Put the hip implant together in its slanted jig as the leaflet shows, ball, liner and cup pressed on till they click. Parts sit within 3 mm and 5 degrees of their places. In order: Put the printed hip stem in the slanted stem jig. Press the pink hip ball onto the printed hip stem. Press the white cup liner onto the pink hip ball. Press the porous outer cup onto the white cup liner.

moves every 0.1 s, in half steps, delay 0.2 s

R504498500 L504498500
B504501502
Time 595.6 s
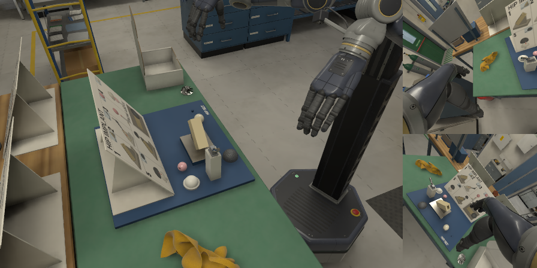C542 R503600487500600500428500430096t515488623i521606624m504606625r487607622l472604602e538597565 L560603383500600500572500570096t515512623i521394624m504394625r487393622l472396602e645590380

B514502508
B524503513
R497502489 B527504515
B522503512
B511501506
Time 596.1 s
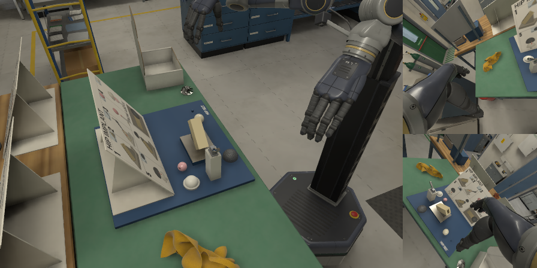C542 R500599479500600500430500428096t515488623i521606624m504606625r487607622l472604602e533597558 L560603376500600500570500572096t515512623i521394624m504394625r487393622l472396602e644590375

hold
hold
hold
L499502497
hold
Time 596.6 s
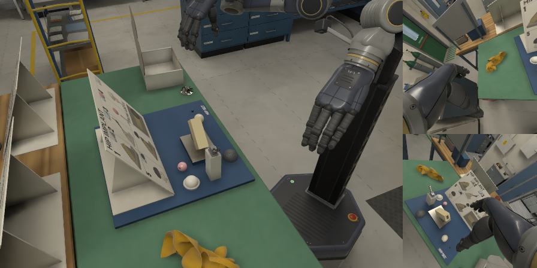C542 R498599473500600500431500427096t515488623i521606624m504606625r487607622l472604602e528597551 L560602372500600500568500573096t515512623i521394624m504394625r487393622l472396602e643590370

hold
hold
hold
hold
L505498503
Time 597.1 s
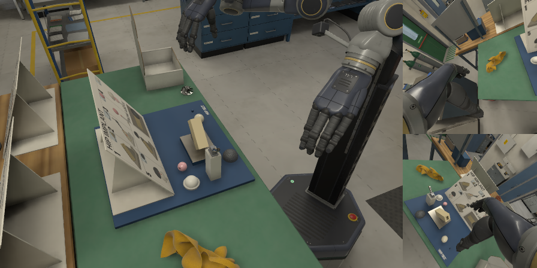C542 R497600471500600500431501427096t515488623i521606624m504606625r487607622l472604602e528597551 L558604370501600500568499573096t515512623i521394624m504394625r487393622l472396602e643590370

Rr500499500
Ri501500500m501500500r500480501l501492504
Ri502500500m502500500r501448487l503463506
R503498499i502500500r502439457l507439486
Rr502461448l506449460
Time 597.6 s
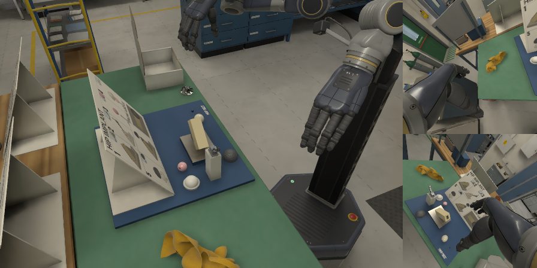C542 R497600472500600500431500427096t515488623i522605624m505606625r487592623l473598605e528597551 L558604370500600500568500573096t515512623i521394624m504394625r487393622l472396602e643590371

Rr502488463l504476457
Rr501499489l500497473
Rr500500498l500501490
R504502497t500504501i500493501m500496500r500500497l500501496
R506512485500502500500t500512501i500485501m500488500
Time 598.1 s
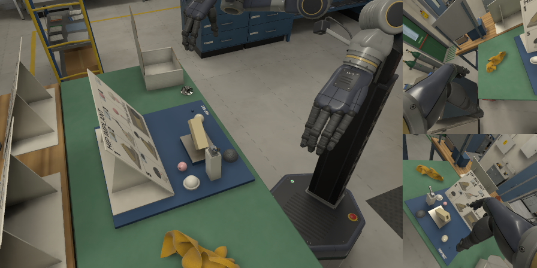C542 R497600472500600500431500427096t515488623i523606624m506606625r490540570l479539562e528597551 L559604371500600500568500573096t515512623i521394624m504394625r487393622l472396602e643590370

R508524471499506502500i500486500m500488500
R509540453499512502500t500513500i501489500m500488500
R510554438499516502500t500512500i501488500m500488500
R513562428498516504500t500513500i500487500m500488500
R513566423498516504500t500513500i500488500m501488500e483520451
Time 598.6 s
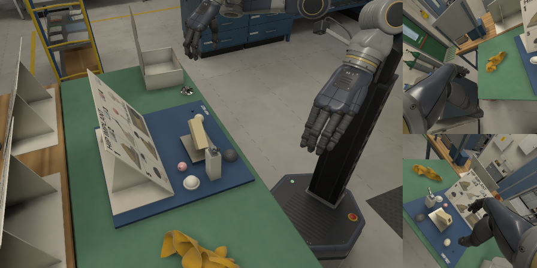C542 R498607464500600500427500432071t515503624i524587625m506591625r490540566l478539560e526599547 L559604371500600500568500573096t515512623i521394624m504394625r487393622l472396602e643590371

R513566423498516504500t500511500i500488500m501488500e484518449
R515566424498518504500t500510500i500495500m500488500
R514566426498518504500t500509500i500495500m500495500
R512566425498518504500t500503500m500495500
R513566423498516504500t500503500
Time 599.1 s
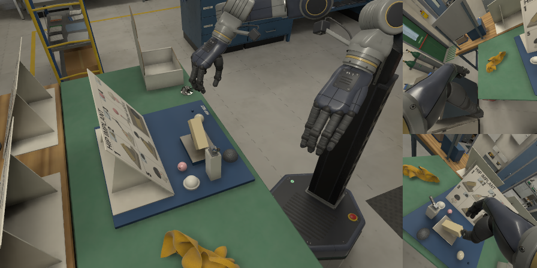C542 R500626443497600499417497445035t515521624i524570625m506571625r490540566l478539560e522605533 L559604370500600500568500573096t515512623i521394624m504394625r487393622l472396602e643590371

R512566425496516503500t500503499i500498499m500497499l500500499e499520428
R511564427496516503500t501512497i499494498m500494498r500500498l500500498e503518429 L504498502
R510558433497516505500t500502500i500498500m500498500r500500499l501500500e506516429
R511546449498512504500t500506499i499497500m500496499r500501498l501500499
R509530466499508502500t499495502i500503501m500503501r500500501l500500501
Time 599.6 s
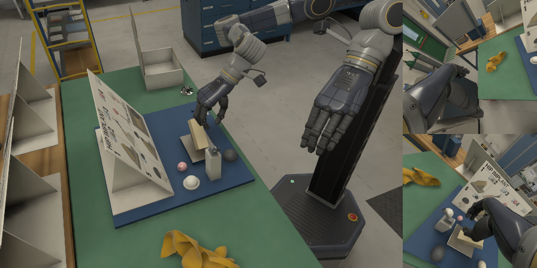C542 R503645420494600498409494460018t516531623i523564624m507565624r490540565l479539559e521612510 L559604370500600500568500573096t515512623i521394624m504394625r487393622l472396602e643590370

R504514484
R502504496499502502500m500503501
Rt500498500
hold
hold
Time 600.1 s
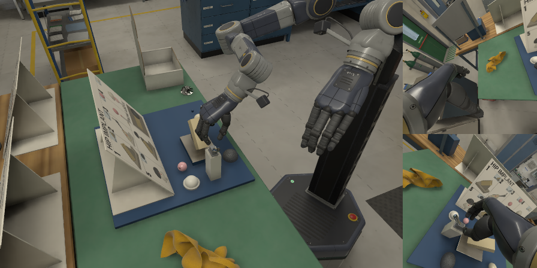C542 R503650415493600497407492464025t515527625i523567625m507567625r490540566l478539560e523613505 L559604370500600500568500573096t515512623i521394624m504394625r487393622l472396602e643590370

hold
R504498502
R504496502
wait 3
R502512501
R500524500
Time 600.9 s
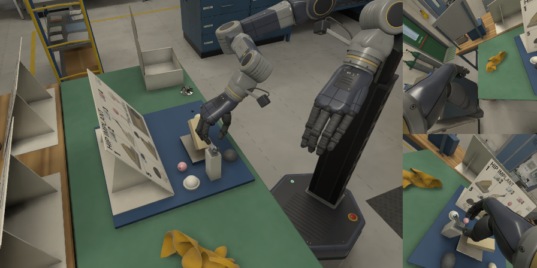C542 R503650415493600497407492464026t515526624i523567625m507567625r490540566l478539560e522613505 L559604370500600500568500573096t515512623i521394624m504394625r487393622l472396602e643590370

R500534500
R500538500t500505500i500496500m500496500
R500534500501500498500m500495500
R500528500t500505500i500495500m500495500
R500516500t500504500i500495500m500495500
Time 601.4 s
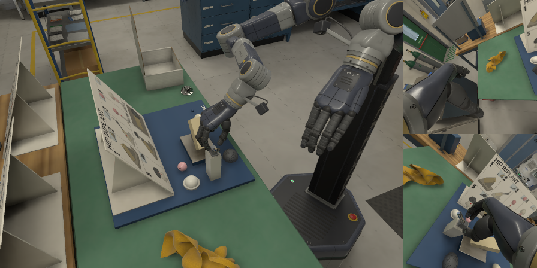C542 R503657415493600497407492464024t515527624i523566625m507566625r490540566l478539560e524617505 L559604370500600500568500573096t515512623i521394624m504394625r487393622l472396602e643590370

Rt500504500i500495500m500495500
Rt500499500i500495500m500495500
Rt500504499i500498499m500498499
Rt501512496i499496498m499496497r500501498l501500498
Rt502520493i499493497m499493496r500500497
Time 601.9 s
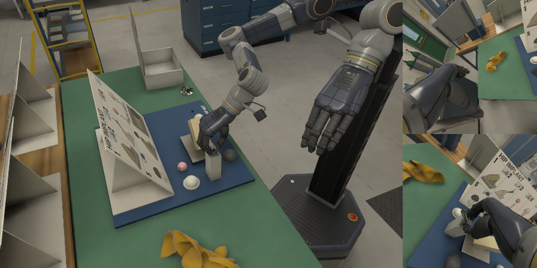C542 R503661415494600498407493464013t515531625i524559626m507559626r490540566l478539560e525619505 L559604370500600500568500573096t515512623i521394624m504394625r487393622l472396602e643590370

Rt502521493i498491497m499492496r500500497l501500497
Rt502519493m500491496r500500497
R502494501r500500497l500500498
R502478501r500500497l500500498e493484496
R504456502m499491496r500500497l500500498e489474494
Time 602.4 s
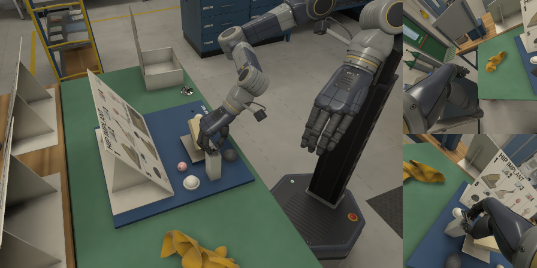C542 R503661415494600498407493464010t515534624i523559625m506559625r490540562l479540557e525619505 L559604370500600500568500573096t515512623i521394624m504394625r487393622l472396602e643590370

R502428501e487466491
R502406501r500501497l500501498e484456487
R504394502e485452485
R501396507498498499500e486452493
R490412533492494494500i499490496r499501499l500501498
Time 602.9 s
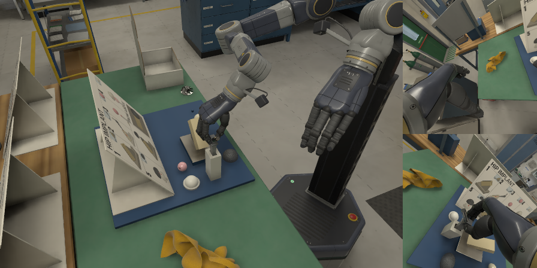C542 R503647415494600498407493464010t515534624i523559625m506559625r491540558l479540554e522611504 L559604370500600500568500573096t515512623i521394624m504394625r487393622l472396602e643590370

R475430566484492487500
R465448590477490484500
R461464601475490483500r500502499e518534613
R461478606473494483500e532542611
R463486602469498486500e546552603
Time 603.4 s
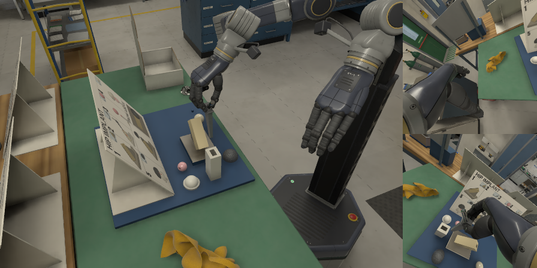C542 R498625426502599487409496459010t515534624i524559625m506559625r490542557l478541551e520608517 L559604370500600500568500573096t515512623i521394624m504394625r487393622l472396602e643590370

R464496601468502488500
R465508599468504488500
R466528595466506487500
R469546590466508487500
R473560578468510488500e581570522
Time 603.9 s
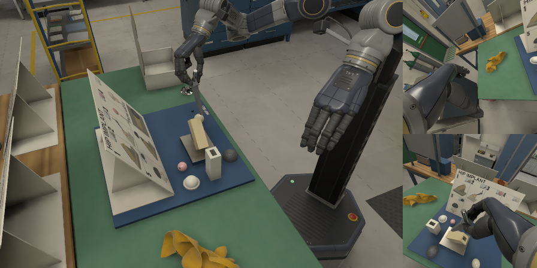C542 R488623454515590459409496459010t515534624i524559625m506559625r490543556l478542551e534623544 L559604371500600500568500573096t515512623i521394624m504394625r487393622l472396602e643590371

R477566567472508490500
R483556550480506492500
R491538534485506494500
R498520517
hold
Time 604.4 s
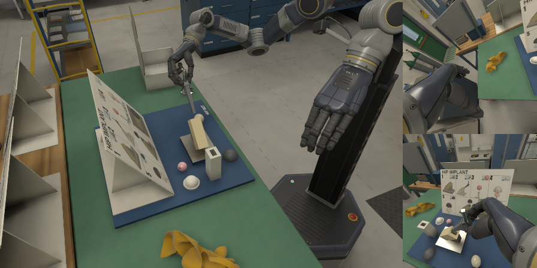C542 R480637473519573435406495467010t515534624i524559625m506559625r490543556l478542551e554641548 L559603371500600500568500573096t515512623i521394624m504394625r487393622l472396602e643590370

R503498499500500500500
hold
hold
R505504498
R505510496
R505510494
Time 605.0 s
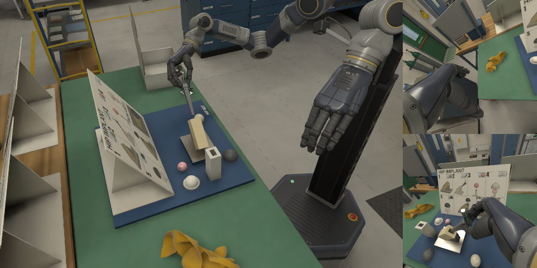C542 R479640475519571432405495468010t515534624i524559625m506559625r490543556l478542551e557643548 L559604371500600500568500573096t515512623i521394624m504394625r487393622l472396602e643590371

R506508492
R507508490
R507508490
hold
hold
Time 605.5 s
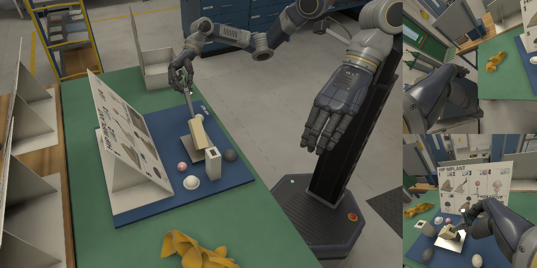C542 R480644472519571432405495468010t515534624i524559625m506559625r490543556l478542551e558645546 L559604371500600500568500573096t515512623i521394624m504394625r487393622l472396602e643590371

hold
R507508490
R513520480
R517532468
R518540462e515516483
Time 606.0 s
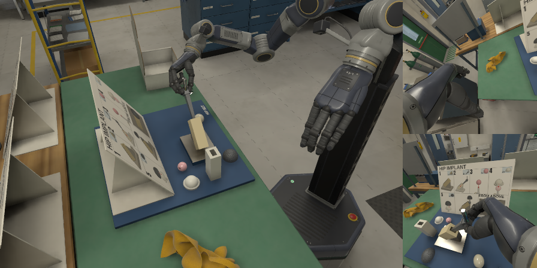C542 R481646470519571432405495468010t515534624i524559625m506559625r490543556l478542551e559645545 L559604371500600500568500573096t515512623i521394624m504394625r487393622l472396602e643590371

R519542458e515516483
R519538463e516516481
R516530470499500502500e513514484
R511522479
R510516485
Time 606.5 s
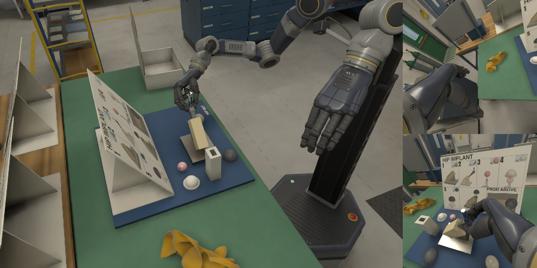C542 R485657460519571432405495468010t515534624i524559625m506559625r490543556l478542551e563650541 L559604370500600500568500573096t515512623i521394624m504394625r487393622l472396602e643590371

R508512488
R505504494
hold
hold
hold
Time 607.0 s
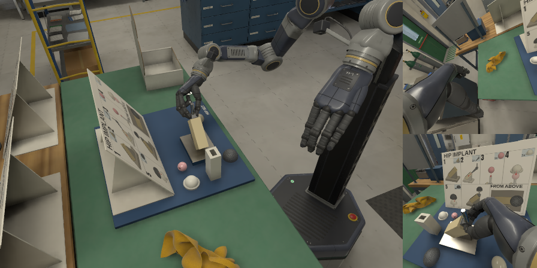C542 R486660457519571432405495468010t515534624i524559625m506559625r490543556l478542551e565652538 L559604371500600500568500573096t515512623i521394624m504394625r487393622l472396602e643590371

hold
R505498498
hold
R504496497
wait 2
R505498498t502514496i499493498m500494498
R506498497t501505499i500498499m500498499
Rt500499500i500501500m500501500
R505498498t500498500i500502500m500502500
R504498500t500497500i500503500m500503500
R501496503t500496500i500504500m500504500
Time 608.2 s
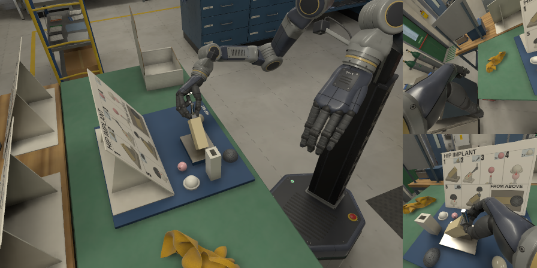C542 R486660457519571432405494468012t514533624i524560625m506560625r490543556l478542551e566652538 L558604371500600500568500573096t515512623i521394624m504394625r487393622l472396602e643590371

R497484514t501495500i500505500m500505500r500498504l500500503
R493470523t501497500m500504500r500499503l500499503
R485450528504502502500t501490500i500511500m500511500r500498506l501498506
R482434522510502503500t500490500i500510500m500510500r500499504l500499503
R481422493519504507500i500508500r500500504l500500503e429450520
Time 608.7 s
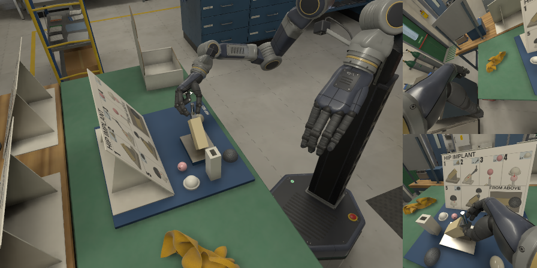C542 R485657459519570432405494468024t515527624i524566625m506566625r490542559l478541553e564651539 L559604370500600500568500573096t515512623i521394624m504394625r487393622l472396602e643590370

R484422462528508512500t500497500r500500502l500500502e412438509
R489446443530510511500r500500502
R497476433530512511500r500500502
R504516428528516510500r500500502l501500501
R506546427528518508500r500499501
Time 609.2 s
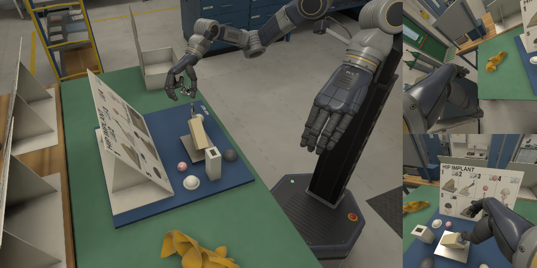C542 R480640455510583446404494472044t515517624i524576625m507576625r490541564l478540558e546638542 L559604371500600500568500573096t515512623i521394624m504394625r487393622l472396602e643590371

R503566429529516504500
R500574435530514502500l500499501e464480425
R498578438531514500500e467476420
R496578439530514498500e473476409
R496576442529514497500e479476401
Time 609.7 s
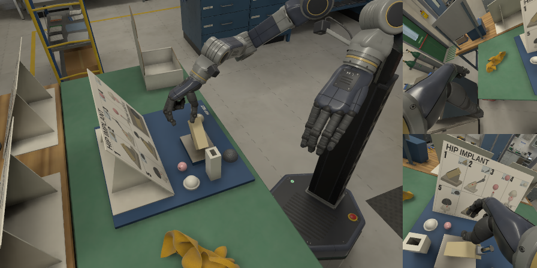C542 R479653437500596471401495485044t515517624i524576625m507576625r490540566l479539559e534633525 L559603370500600500568500573096t515512623i521394624m504394625r487393622l472396602e643590370

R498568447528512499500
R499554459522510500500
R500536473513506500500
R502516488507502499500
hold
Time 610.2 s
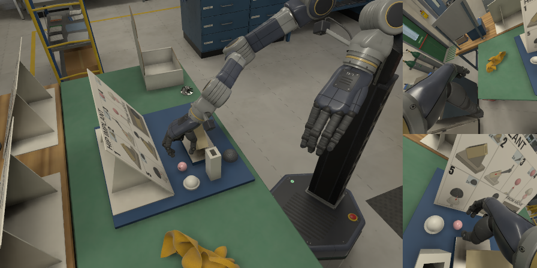C542 R477673423500600497400500496044t515517624i524576625m507576625r490540566l479539560e530627501 L559604370500600500568500573096t515512623i521394624m504394625r487393622l472396602e643590370

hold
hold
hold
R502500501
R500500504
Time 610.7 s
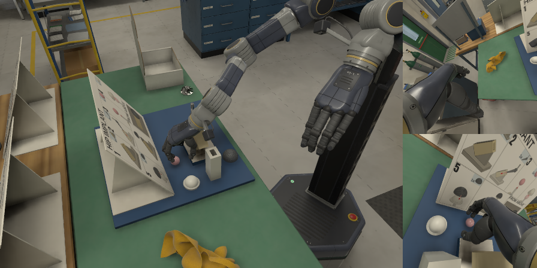C542 R477675421500600500400500497044t515517624i524576625m507576625r490540566l479539560e530626497 L559603371500600500568500573096t515512623i521394624m504394625r487393622l472396602e643590370

R489500517500494500500
R475500530500486500500
R465504541500478500500
R463510541499478502500
R476526528497486501500e499504524
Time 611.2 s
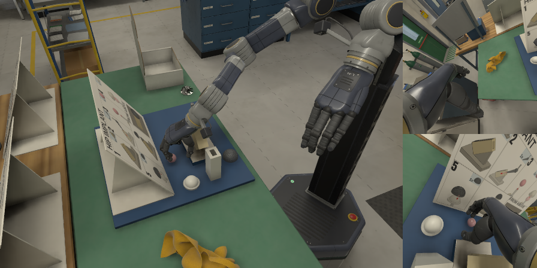C542 R474676424500600500400500492044t515517624i524576625m507576625r490540566l479539560e530627501 L559604370500600500568500573096t515512623i521394624m504394625r487393622l472396602e643590370

R493540510t500505500i500495500m500495500
R502542501500498500500
R504536500t500505500i500495500m500495500
R504520502t500504500i500496500m500495500
Rt500504500i500496500m499500500
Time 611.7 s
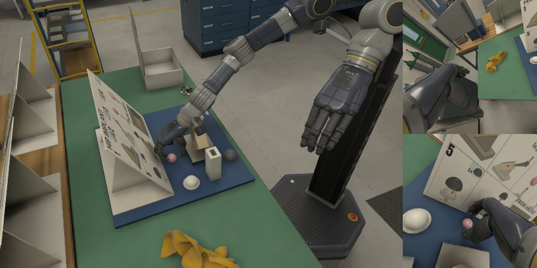C542 R469684430500600500402500480037t515521624i524573625m506572625r490540566l479539560e531629507 L559604371500600500568500573096t515512623i521394624m504394625r487393622l472396602e643590370

Rt500504500i500496500m500502500
Rt500504500i500496500
Rt500504500i500496500
Rt500499500i500496500
Ri500495500
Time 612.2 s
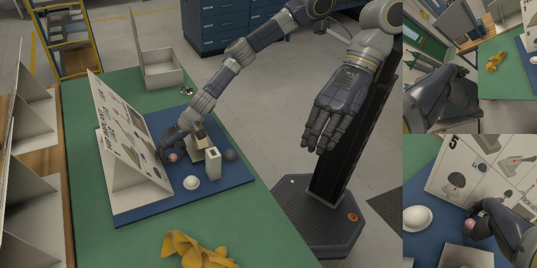C542 R469687430500600500402500480027t515527624i524566625m506572625r490540566l479539560e531630506 L559604370500600500568500573096t515512623i521394624m504394625r487393622l472396602e643590370

R499498502i500495500
Ri500495500
Rt500504499i499499499m500498499
Rt501510498i499498499m500496499r500501498l500501498
Rt501510498i499497499r500500497l501500497
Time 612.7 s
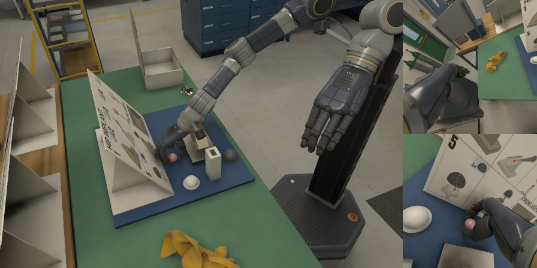C542 R468687430500600500402500480026t515525624i524560626m506572625r490540566l479539560e531630506 L559604370500600500568500573096t515512623i521394624m504394625r487393622l472396602e643590370

Ri499495499m500497500r500500497l501500497
Rt500508498i499494498m500496499r500500497l501501497
Rt501510497i499493497m500495498r500500497l501500497
Rt501511497r500500497l500500498
R504486502t501512497i499493498m499494499r500500497l500500498
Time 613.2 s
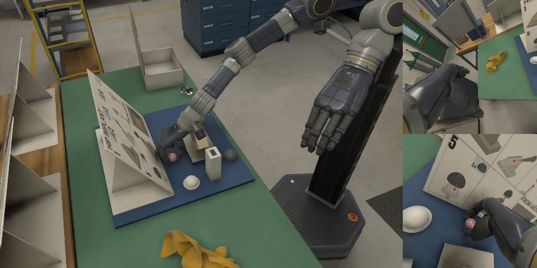C542 R468687430500600500402500480021t515529624i524560625m507570625r490540562l479539556e531630506 L559604370500600500568500573096t515512623i521394624m504394625r487393622l472396602e643590370

R504468502l500500498
R505446507500498500500r500501498l500501498
R509426514501492498500t501512497m500493497
R511412526501486498500e483476534
R516408535501482498500t501514496i499494498m500492497r499501499l500501499e482474543
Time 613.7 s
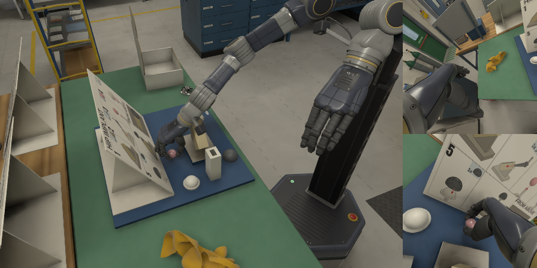C542 R469681430500600500402500480019t515530624i524557625m506569625r491540558l479540553e530629508 L559604370500600500568500573096t515512623i521394624m504394625r487393622l472396602e643590370

R520410540502478496500t501516495m500491497e487476547
R525412542502474496500t502518495i498493498m500490497l500501499e490478549
R531414545499472497500r500501499e496482552
R538420549498470499500e502486557
R542434553497468501500i499492497m500489496r500502499
